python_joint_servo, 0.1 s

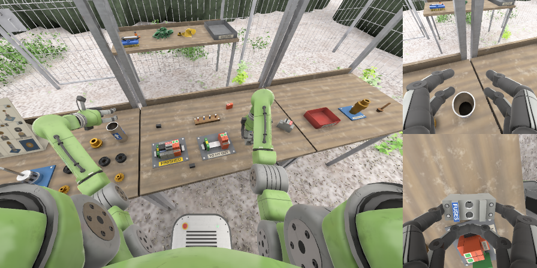R joints 6 -2 68 46 60 -147 -124, 540 -245 88, 0 0 -100, -100 5 0, 76, tips 18 -47 147, 18 46 147, -18 5 138, -18 -5 138. L joints 44 -13 75 56 66 -93 75, 587 467 213, 82 -6 -57, -8 -100 -1, 54, tips 18 35 147, 18 -35 146, -18 -35 146, -18 35 147. Torso joints 711. Base. Head 0 54. Camera 106 1 707, 58 0 -81, 0 -100 0
right.servo_j([0.105, -0.029, 1.195, 0.799, 1.039, -2.565, -2.157])
right.gripper.move(0.076)
right.move_thumb(0.018, -0.047, 0.147)
right.move_index(0.018, 0.046, 0.147)
right.move_middle(-0.018, 0.005, 0.138)
right.move_ring(-0.018, -0.005, 0.138)
left.servo_j([0.759, -0.229, 1.312, 0.978, 1.156, -1.617, 1.304])
left.gripper.move(0.054)
left.move_thumb(0.018, 0.035, 0.147)
left.move_index(0.018, -0.035, 0.146)
left.move_middle(-0.018, -0.035, 0.146)
left.move_ring(-0.018, 0.035, 0.147)
torso.move(0.711)
base.move(0.000, 0.000, 0.000)
head.move(-0.001, 0.950)

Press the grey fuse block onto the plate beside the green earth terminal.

right.servo_j([0.105, -0.029, 1.216, 0.785, 1.051, -2.581, -2.144])
right.gripper.move(0.061)
right.move_thumb(0.018, 0.011, 0.123)
right.move_index(0.018, -0.027, 0.104)
right.move_middle(-0.018, -0.026, 0.115)
right.move_ring(-0.018, 0.026, 0.114)
left.move_thumb(0.018, 0.036, 0.147)
left.move_ring(-0.018, 0.036, 0.147)
